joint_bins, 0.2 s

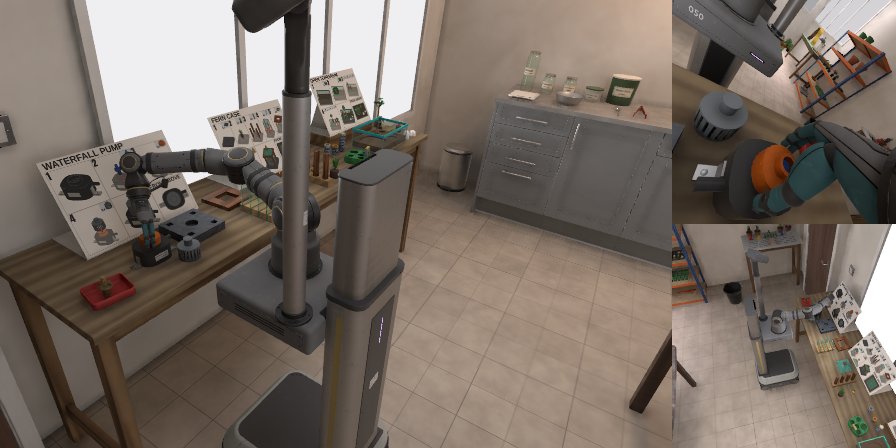R joints 21 78 77 60 -38 97 -109, 484 148 72, 0 0 -100, -83 55 0, 67, tips 13 -1 104, 18 79 105, 4 79 105. Torso joints 514. Base. Camera -546 783 770, 46 -74 -49, -83 -55 6

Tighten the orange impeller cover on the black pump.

128 128 127 129 128 127 130 195 128 132 128 128 125 128 128 125 128 128 128 128 128
